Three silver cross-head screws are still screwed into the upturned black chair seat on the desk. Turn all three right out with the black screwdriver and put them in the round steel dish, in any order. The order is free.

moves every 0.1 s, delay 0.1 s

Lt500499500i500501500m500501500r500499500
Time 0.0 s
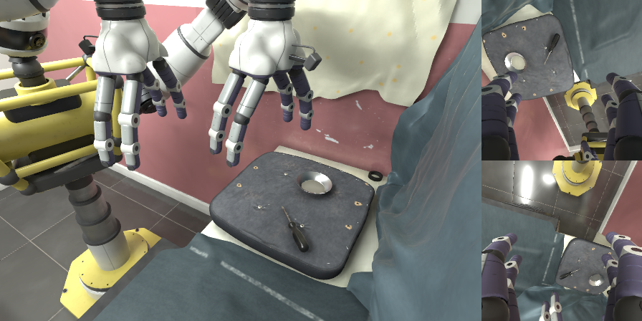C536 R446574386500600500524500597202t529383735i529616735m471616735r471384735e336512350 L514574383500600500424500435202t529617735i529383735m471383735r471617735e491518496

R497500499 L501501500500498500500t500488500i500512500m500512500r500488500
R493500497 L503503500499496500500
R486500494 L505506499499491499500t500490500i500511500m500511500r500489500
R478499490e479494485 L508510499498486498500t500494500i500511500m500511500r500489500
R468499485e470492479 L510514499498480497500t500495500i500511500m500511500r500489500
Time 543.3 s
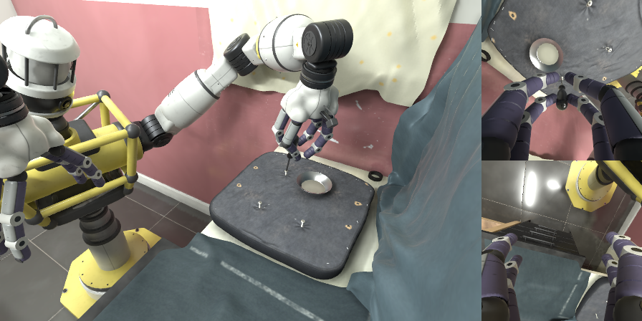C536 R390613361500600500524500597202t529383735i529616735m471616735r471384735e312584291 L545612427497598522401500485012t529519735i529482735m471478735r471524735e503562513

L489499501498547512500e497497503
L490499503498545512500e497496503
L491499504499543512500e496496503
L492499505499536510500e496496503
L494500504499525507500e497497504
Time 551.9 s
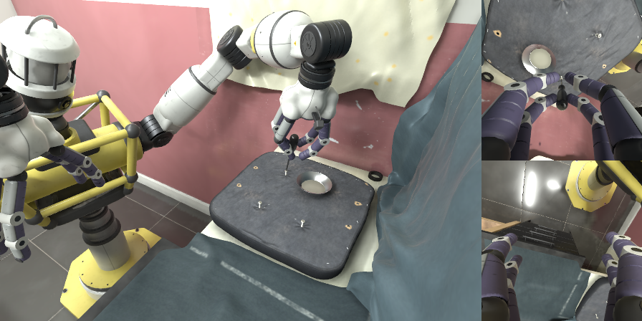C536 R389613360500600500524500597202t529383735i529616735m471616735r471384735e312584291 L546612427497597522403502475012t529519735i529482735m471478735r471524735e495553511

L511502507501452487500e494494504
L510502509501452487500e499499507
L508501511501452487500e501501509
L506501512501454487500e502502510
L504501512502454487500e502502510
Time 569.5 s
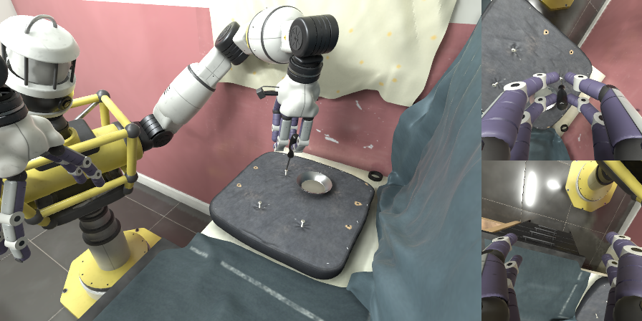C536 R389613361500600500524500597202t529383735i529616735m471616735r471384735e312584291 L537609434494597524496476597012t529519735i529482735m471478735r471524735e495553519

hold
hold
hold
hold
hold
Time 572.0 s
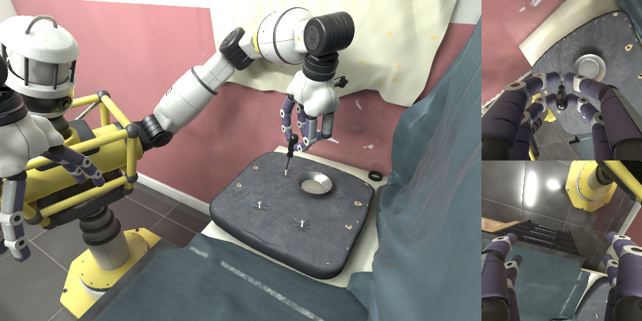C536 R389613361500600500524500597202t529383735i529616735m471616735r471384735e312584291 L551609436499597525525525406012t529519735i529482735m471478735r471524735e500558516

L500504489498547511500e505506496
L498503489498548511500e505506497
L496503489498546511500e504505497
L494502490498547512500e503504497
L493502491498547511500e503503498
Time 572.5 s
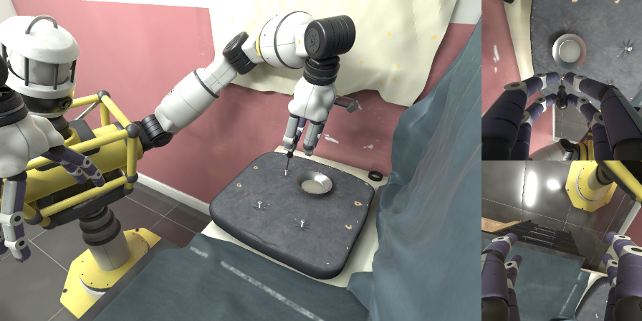C536 R389613361500600500524500597202t529383735i529616735m471616735r471384735e312584291 L550611430499597523445518419012t529519735i529482735m471478735r471524735e502561514

L492502493498547511500e502502500
L489501495498548512500e501500500
L489500497498546512500e499499501
L489500499498547512500e499498501
L488499501499548512500e498497502
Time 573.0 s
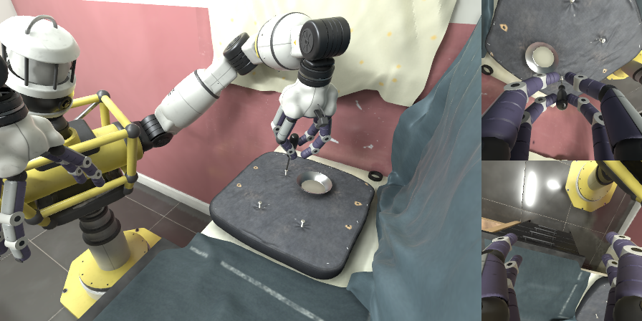C536 R390613361500600500524500597202t529383735i529616735m471616735r471384735e312584291 L544611427497598521400496503012t529519735i529482735m471478735r471524735e502561514

L489499503499547512500e496495503
L490499504498545511500e496495504
L493499505499536509500e496496504
L495501504499523506500e499498502
L499503500500499500500e501501500
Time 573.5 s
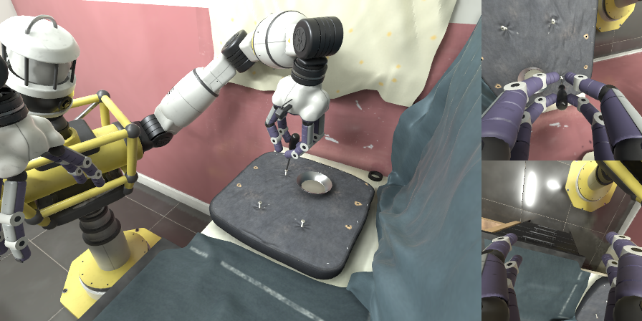C536 R390613361500600500524500597202t529383735i529616735m471616735r471384735e312584291 L539611429495597522428481567012t529519735i529482735m471478735r471524735e501560516

L505505497501477495500e502503497
L509505495502459491500e497497495
L512505496502450488500e492491494
L513505498501446487500e489488497
L514504501501447487500e488487498
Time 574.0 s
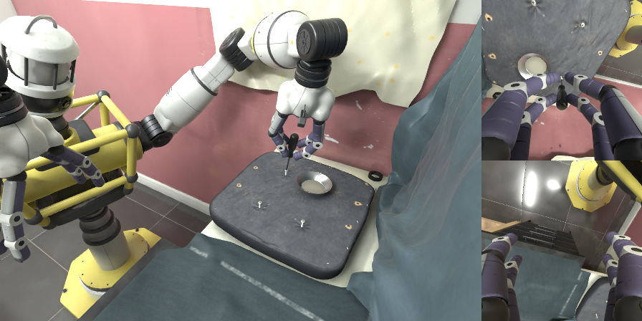C536 R389613361500600500524500597202t529383735i529616735m471616735r471384735e312584291 L543611427496597522401493515012t529519735i529482735m471478735r471524735e499557514

L513503503501448486500e488487500
L513503505501448486500e488488501
L511502507500451487500e493494504
L510501509501452487500e499499507
L508501511501452487500e502501509
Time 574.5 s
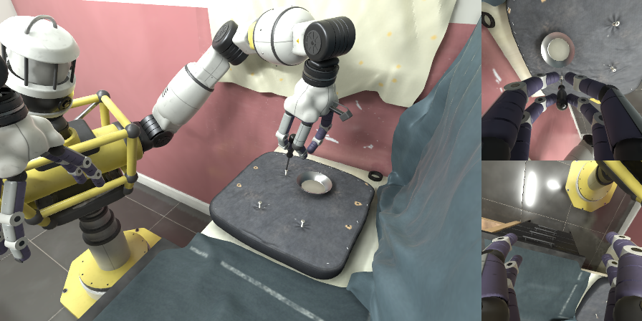C536 R389613361500600500524500597202t529383735i529616735m471616735r471384735e312584291 L549611429498597522432515428012t529519735i529482735m471478735r471524735e493551511

L506501512501452487500e502501510
L504501512502453487500e501502509
L502501511502454488500e501502508
L500501512502455488500e501501509
L498500512502454488500e500501510
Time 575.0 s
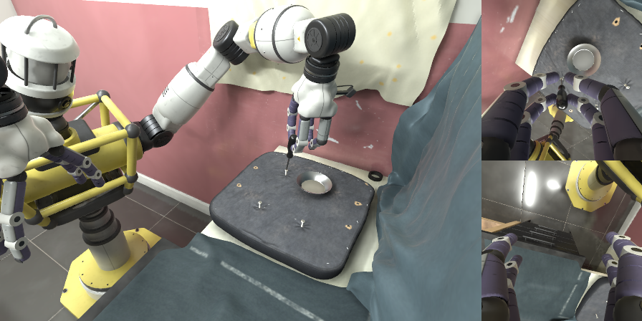C536 R389613361500600500524500597202t529383735i529616735m471616735r471384735e312584291 L551609436499597525525524406012t529519735i529482735m471478735r471524735e493552515

L495501511502453488500e500501509
L494501509502455488500e500500508
L493501508503455489500e500500506
L491502507503456489500e499500505
L491502505502456489500e499500504
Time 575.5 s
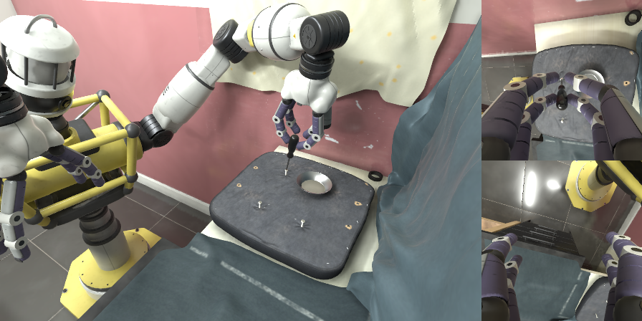C536 R389613361500600500524500597202t529383735i529616735m471616735r471384735e312584291 L547608440498596527587515452012t529519735i529482735m471478735r471524735e493551518

L490502503502455489500e499500504
L490503502502455490500e500499502
L490503500502456490500e500499500
L490504498503455490500e500500499
L491504496503455490500e500500497
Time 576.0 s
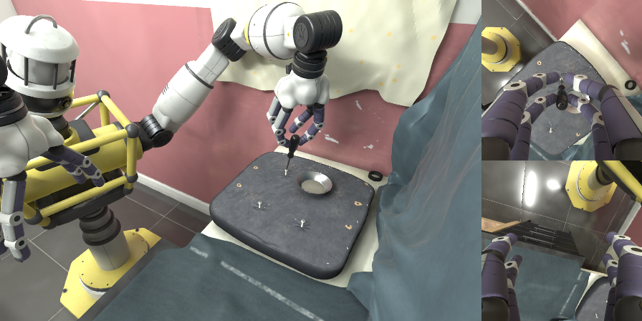C536 R389613361500600500524500597202t529383735i529616735m471616735r471384735e312584291 L542608440496596527594494533012t529519735i529482735m471478735r471524735e492550521

L492504494502456490500e500500497
L493505493502455490500e500500497
L495505492502456490500e501500496
L496505491502455490500e502501495
L497505492501460491500e508508497
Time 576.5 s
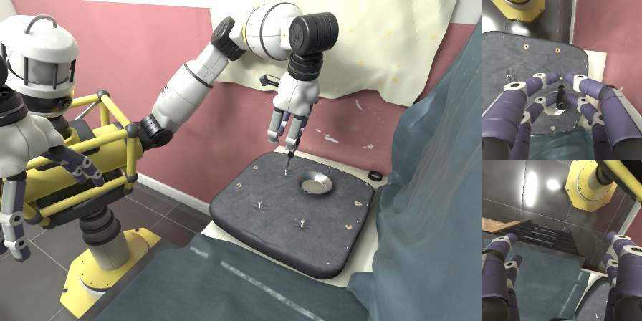C536 R389613361500600500524500597202t529383735i529616735m471616735r471384735e312583291 L537609436494597525529477593012t529519735i529482735m471478735r471524735e491549519

L499505493501468493500e516516500
L501505496501480496500e515514500
L501504499500493500500
hold
hold
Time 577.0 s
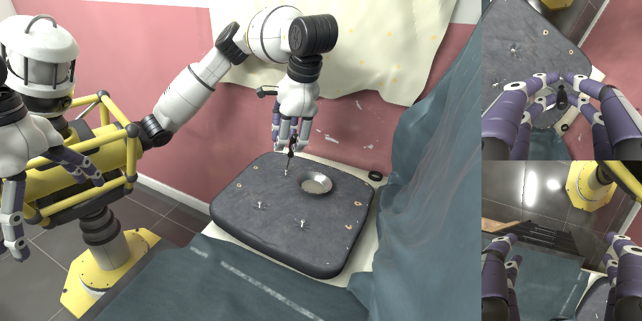C536 R389613361500600500524500597202t529383735i529616735m471616735r471384735e311583291 L537609434494597524498476597012t529519735i529482735m471478735r471524735e495553519

hold
hold
hold
hold
L501501503500509503500
L501498505500521506500e505506502
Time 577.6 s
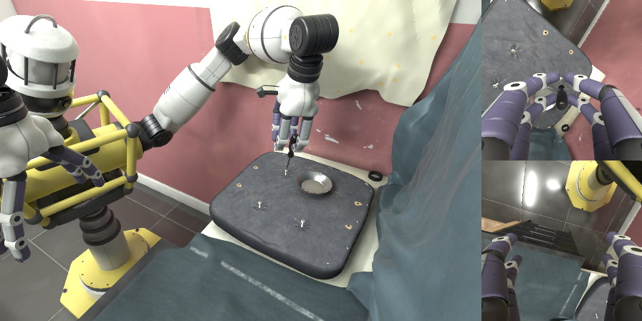C536 R389613361500600500524500597202t529383735i529616735m471616735r471384735e312584291 L537609434494597524500476597012t529519735i529482735m471478735r471524735e495554519

L503497508499532509500e500501502
L503497509499538510500e496496503
L504497509499541510500e495495502
L507499508499543510500e495495501
L508499506499542510500e496497500
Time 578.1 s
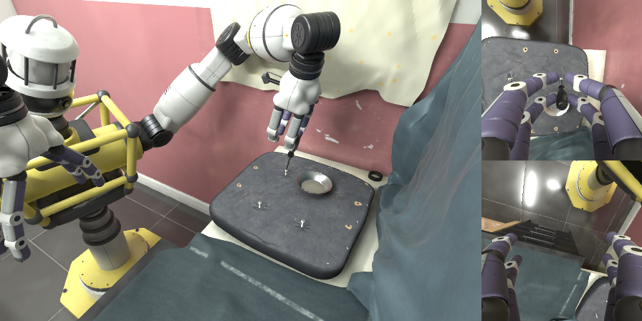C536 R389613361500600500524500597202t529383735i529616735m471616735r471384735e312583291 L538608438494596526558482580012t529519735i529482735m471478735r471524735e495553520

L509499505499543510500e497497499
L509499505499543510500e499498499
L510499503499543510500e500500499
L511500501499544510500e501501498
L511501498499545510500e502502497
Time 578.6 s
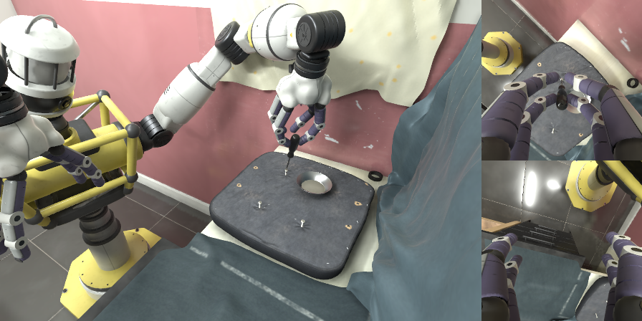C536 R389613361500600500524500597202t529383735i529616735m471616735r471384735e312584291 L544607441496596527600503503012t529519735i529482735m471478735r471524735e495553520

L510501497498544510500e503503497
L510501496498543510500e504505497
L509502494499545510500e505505496
L508503492499546510500e506506495
L506502490498547511500e506506495
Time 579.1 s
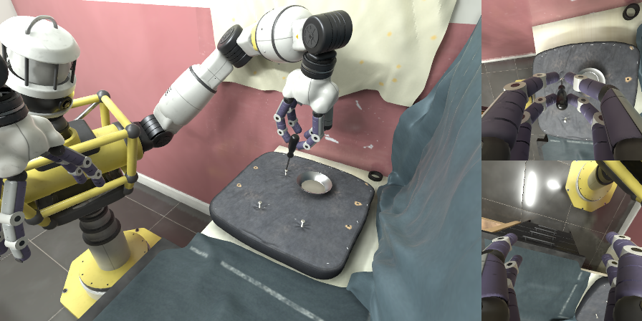C536 R390613361500600500524500597202t529383735i529616735m471616735r471384735e312584291 L549608439498596527572520433012t529519735i529482735m471478735r471524735e497556518

L505503490498546511500e506507496
L503503490498545510500e506506496
L500503489498545511500e505506496
L498503489498547511500e505505496
L496503489498548511500e505505497
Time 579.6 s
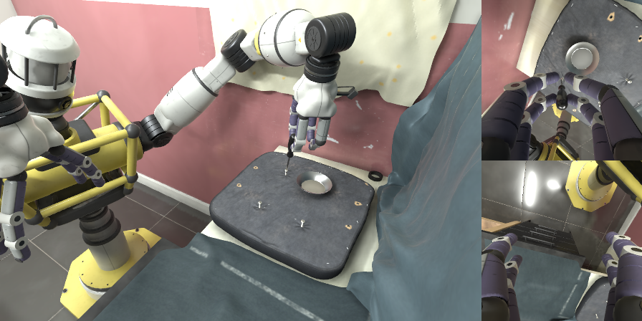C536 R389613361500600500524500597202t529383735i529616735m471616735r471384735e312584291 L551610433500597524480523405012t529519735i529482735m471478735r471524735e501560514

L494502490498549512500e504504498
L492502491498548512500e502502498
L491502493498548512500e501502499
L490501495498547512500e501501500
L489500497498548512500e500499501
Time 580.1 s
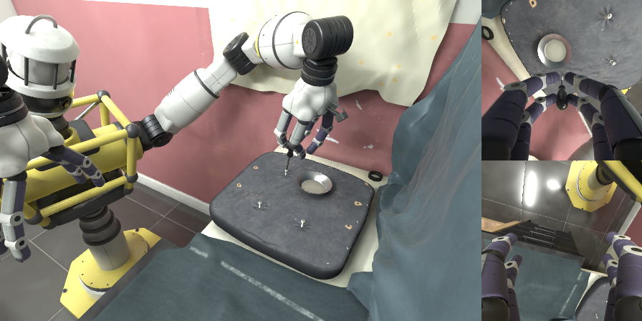C536 R390613361500600500524500597202t529383735i529616735m471616735r471384735e312584291 L547611428498598521408507461012t529519735i529482735m471478735r471524735e502561514

L488500499498547512500e498498502
L489500500499544511500e497497502
L492500501499536509500e498497502
L494500502499523506500e499499503
L500502502500501501500e500500502
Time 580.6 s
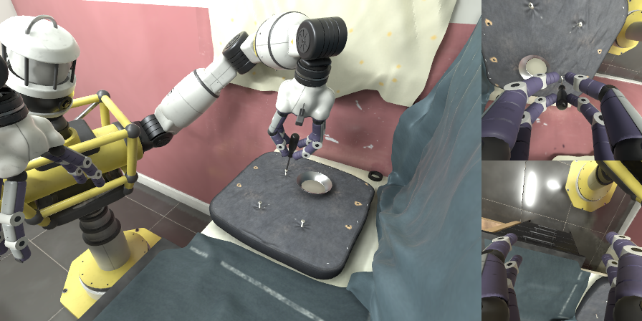C536 R389613361500600500524500597202t529383735i529616735m471616735r471384735e312584291 L542611427496598521407489535012t529519735i529482735m471478735r471524735e502560515

L505504499501480495500e503503499
L509504498501464491500
L512504500501454489500
L513503502501448488500e491490498
L513503504501446486500e488487499
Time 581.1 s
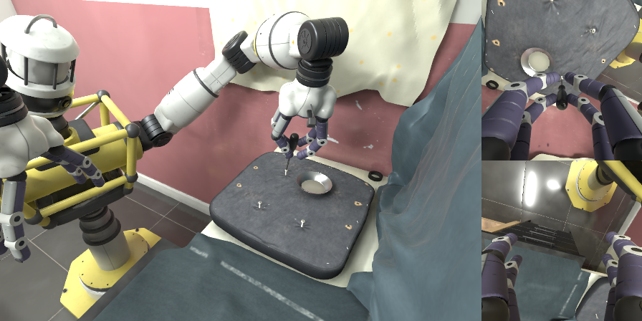C536 R389613361500600500524500597202t529383735i529616735m471616735r471384735e312584291 L544611427497598521400497497012t529519735i529482735m471478735r471524735e501560514

L512502506501446486500e487486501
L511501509501448486500e487486503
L509501511501450486500e488487504
L507501511501451486500e492492506
L505500511501453487500e497497508
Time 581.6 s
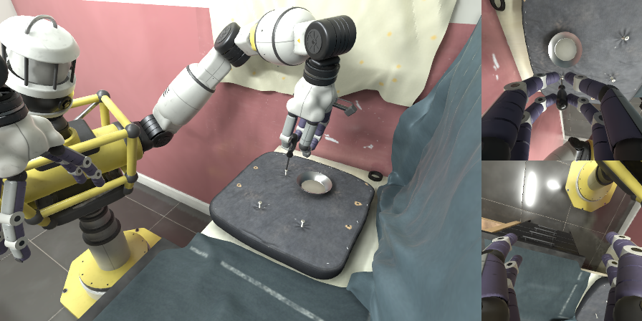C536 R389613361500600500524500597202t529383735i529616735m471616735r471384735e312584291 L550610431499597523450519416012t529519735i529482735m471478735r471524735e494552512

L503500512502453487500e500500509
L500500512502454488500e501501510
L498500512502454488500e500501510
L496500512502454488500e500500509
L494501510502455488500e500500508
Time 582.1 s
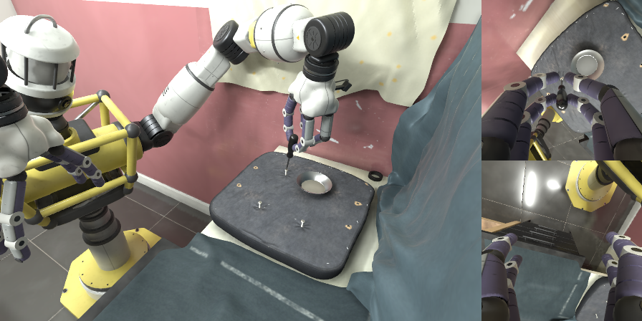C536 R389613361500600500524500597202t529383735i529616735m471616735r471384735e312584291 L550609437500597525537524410012t529519735i529482735m471478735r471524735e493552515

L493501508502456489500e499500506
L492501507502455489500e499499504
L491502505502455489500e500500504
L490502504503455489500e500500503
L490502502503455490500e500500501
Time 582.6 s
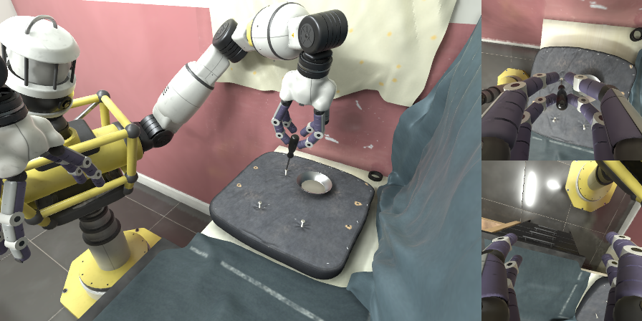C536 R389613361500600500524500597202t529383735i529616735m471616735r471384735e312584291 L546608441498596527597508478012t529519735i529482735m471478735r471524735e492551520

L490503500502455490500e500500501
L490503498502456490500e499500500
L490503497502456490500e499499499
L492504495502456490500e500499498
L493504494502455490500e501500497
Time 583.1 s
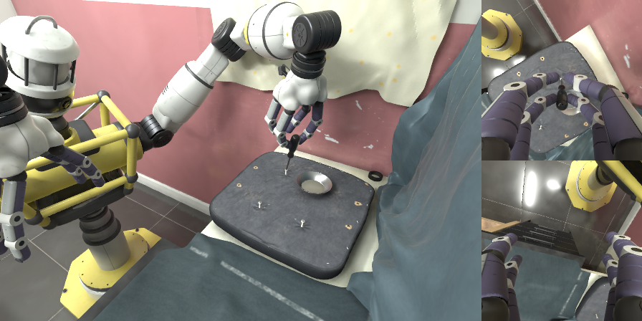C536 R389613361500600500524500597202t529383735i529616735m471616735r471384735e312584291 L540608440496596526586490550012t529519735i529482735m471478735r471524735e491550520

L493505493502457491500e502502496
L495505493502464492500e507507498
L498504494501472494500e511510499
L500504497500484497500e509508500
L500503500500495500500
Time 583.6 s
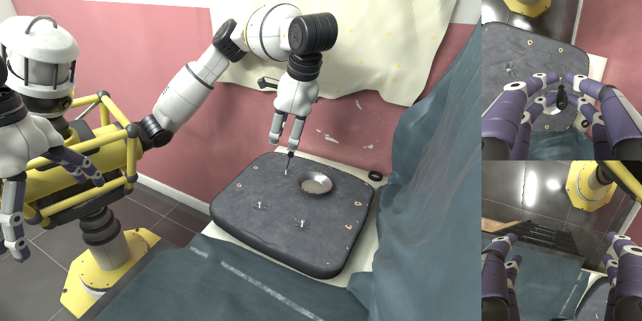C536 R389613361500600500524500597202t529383735i529616735m471616735r471384735e312584291 L537609436495597525530478593012t529519735i529482735m471478735r471524735e493551519

hold
hold
hold
hold
hold
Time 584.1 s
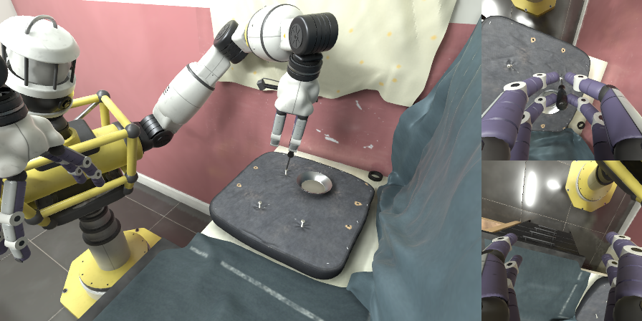C536 R389613361500600500524500597202t529383735i529616735m471616735r471384735e312584291 L537609436494597525527478594012t529519735i529482735m471478735r471524735e493552520

L500501500e504504499
L500499500e506506499
L501496500
L500494500
L499493499
L498494497500502501500
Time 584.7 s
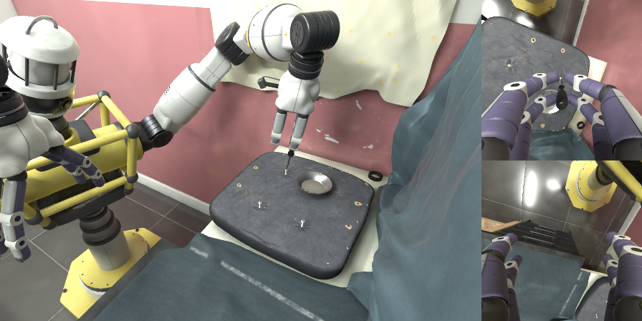C536 R389613361500600500524500597202t529383735i529616735m471616735r471384735e312584291 L537607436494597525527478594012t529519735i529482735m471478735r471524735e495553519

L497494494499507502500e498498497
L496494492497512502500e498497497
L497494488496521504500e501500496
L498494483495531506500e504503492
L501495479495539507500e506506488
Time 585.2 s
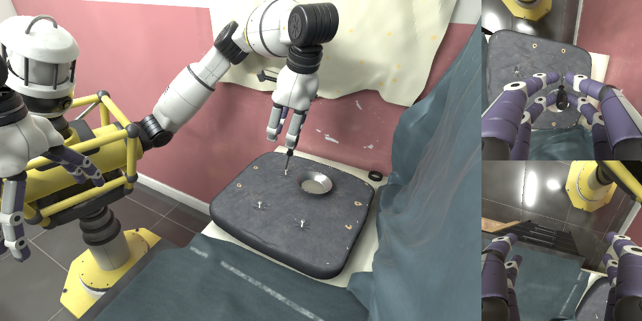C536 R389613361500600500524500597202t529383735i529616735m471616735r471384735e312584291 L536604432494597522545483587012t529519735i529482735m471478735r471524735e494553517

L502496476494543506500e507508486
L505498473494545506500e509509484
L507498471494545505500e509510481
L509498468495544504500e508510477
L512500465495542503500e507510474
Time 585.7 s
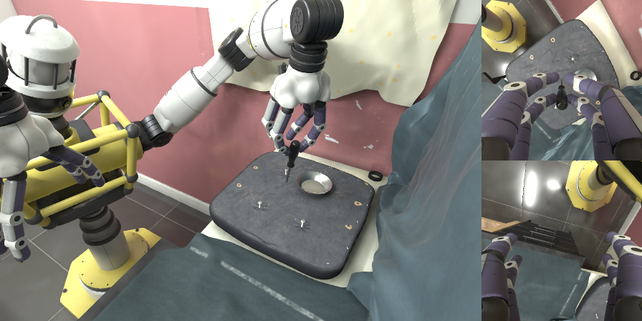C536 R389613361500600500524500597202t529383735i529616735m471616735r471384735e312584291 L538601417497599515598500519012t529519735i529482735m471478735r471524735e499558505

L514502461495540502500e505509471
L515502459494539501500e504510469
L515503459495538500500e502510469
L515503461495537499500e501509470
L512503465495534499500e500508475
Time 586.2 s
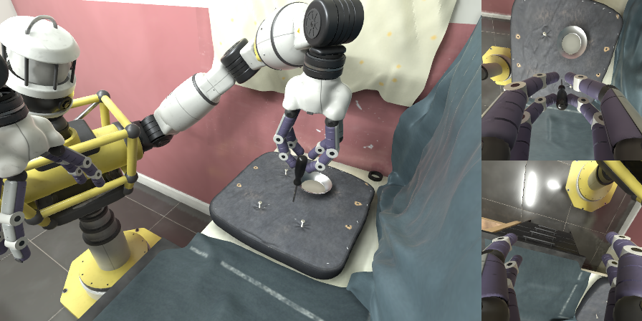C536 R390613361500600500524500597202t529383735i529616735m471616735r471384735e312584291 L546602395500600507584504446012t529519735i529482735m471478735r471524735e501564487

L509504472496529498500
L506505484497520498500
L503503492498513498500
L502501497499506498500
hold
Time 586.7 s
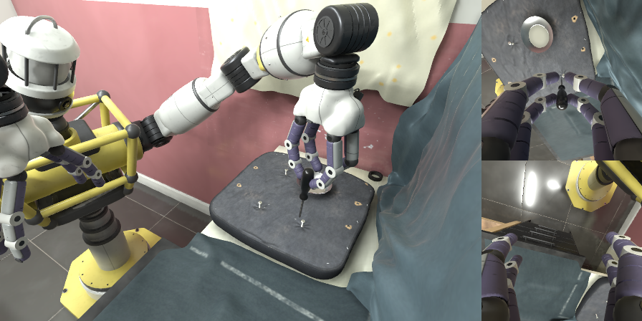C536 R390613361500600500524500597202t529383735i529616735m471616735r471384735e312584291 L550604385502600503556501417012t529519735i529482735m471478735r471524735e502567480

hold
hold
L500500500
R500499500 L500501500
R500496500e499495501 Le501498502
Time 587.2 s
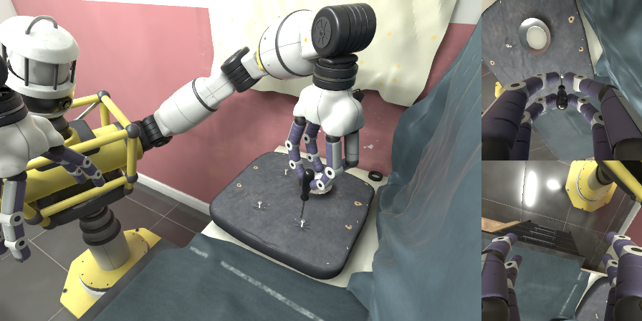C536 R389613361500600500524500597202t529383735i529616735m471616735r471384735e312584291 L550604384503600502555500416012t529519735i529482735m471478735r471524735e502567481

R500493501e498492501 L500501500e501495503
R499491501e498490502 Le501494504
R499491500e498490502 Le502494504
R500489500e498488502 Le503492505
R500485500e498485503 Le503490505
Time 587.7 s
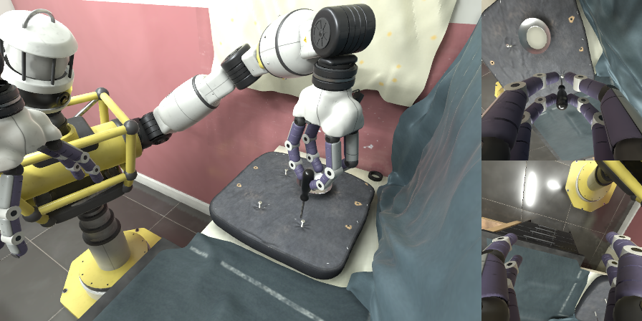C536 R389609361500600500524500597202t529383735i529616735m471616735r471384735e311580292 L550605384503600502555500416012t529519735i529482735m471478735r471524735e502564482

R500483501e497483503 Le503489506
R500483500e497482503 Le503488507
R500482500e497481503 Le503488507
R500479500e497480503 Le504487507
R500478500e497478503 Le504486507
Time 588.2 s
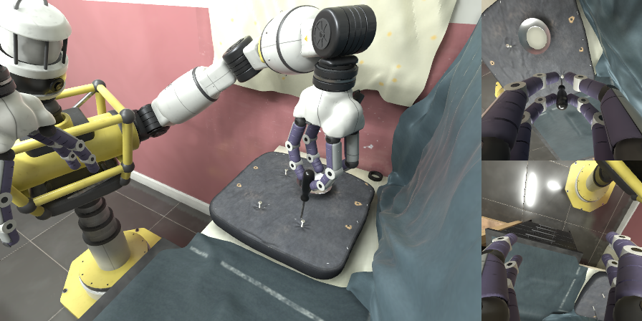C536 R389600361500600500524500597202t529383735i529616735m471616735r471384735e309570294 L550605384503600503555501416012t529519735i529482735m471478735r471524735e504558485

R500478500e497478503 Le504486507
R500479500e498479503 L500501500e504486507
R500479500e498479503 Le503486507
R500478500e498478503 Le503486507
R500479500e498478503 Le504486506
